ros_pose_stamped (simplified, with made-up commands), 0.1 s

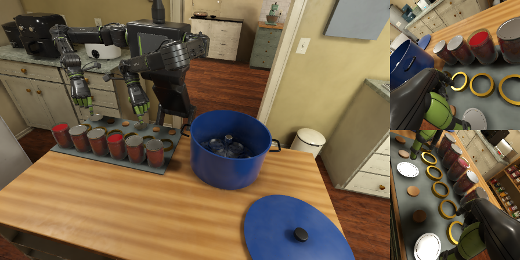R 375 -217 98, 0 1 -100, 68 73 0, 56, tips 14 -1 125, 15 95 125, 6 43 74, -10 40 66, -21 39 60. L 356 31 98, 1 2 -100, -68 -73 -2, 56, tips 15 1 125, 15 -95 125, 6 -44 74, -10 -40 66, -21 -39 60. Base. Camera 995 482 596, -77 -21 -60, -30 95 5
right_pose: {position: {x: 0.3755, y: -0.2172, z: 0.0980}, orientation: {x: -0.366, y: -0.931, z: -0.002, w: 0.003}}
right_gripper: {position: 0.0555}
right_thumb: {thumb_x: 0.0144, thumb_y: -0.0011, thumb_z: 0.1245}
right_index: {index_x: 0.0150, index_y: 0.0954, index_z: 0.1254}
right_middle: {middle_x: 0.0064, middle_y: 0.0435, middle_z: 0.0742}
right_ring: {ring_x: -0.0096, ring_y: 0.0400, ring_z: 0.0660}
right_little: {little_x: -0.0210, little_y: 0.0390, little_z: 0.0595}
left_pose: {position: {x: 0.3557, y: 0.0305, z: 0.0978}, orientation: {x: -0.931, y: 0.364, z: -0.002, w: 0.010}}
left_gripper: {position: 0.0557}
left_thumb: {thumb_x: 0.0148, thumb_y: 0.0014, thumb_z: 0.1245}
left_index: {index_x: 0.0149, index_y: -0.0949, index_z: 0.1254}
left_middle: {middle_x: 0.0061, middle_y: -0.0436, middle_z: 0.0743}
left_ring: {ring_x: -0.0097, ring_y: -0.0403, ring_z: 0.0657}
left_little: {little_x: -0.0214, little_y: -0.0388, little_z: 0.0597}
base: {forward: 0.0000, left: 0.0000, turn_left: 0.000}

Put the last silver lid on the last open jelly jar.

right_pose: {position: {x: 0.3480, y: -0.2303, z: 0.0566}, orientation: {x: -0.365, y: -0.931, z: -0.001, w: 0.005}}
right_gripper: {position: 0.0558}
right_thumb: {thumb_x: 0.0144, thumb_y: -0.0012, thumb_z: 0.1245}
right_index: {index_x: 0.0151, index_y: 0.0961, index_z: 0.1254}
right_middle: {middle_x: 0.0064, middle_y: 0.0435, middle_z: 0.0739}
right_little: {little_x: -0.0207, little_y: 0.0391, little_z: 0.0597}
left_pose: {position: {x: 0.3296, y: 0.0174, z: 0.0560}, orientation: {x: -0.931, y: 0.364, z: 0.000, w: 0.009}}
left_gripper: {position: 0.0558}
left_thumb: {thumb_x: 0.0149, thumb_y: 0.0019, thumb_z: 0.1245}
left_index: {index_x: 0.0150, index_y: -0.0954, index_z: 0.1254}
left_middle: {middle_x: 0.0061, middle_y: -0.0436, middle_z: 0.0740}
left_ring: {ring_x: -0.0098, ring_y: -0.0403, ring_z: 0.0651}
left_little: {little_x: -0.0210, little_y: -0.0393, little_z: 0.0594}
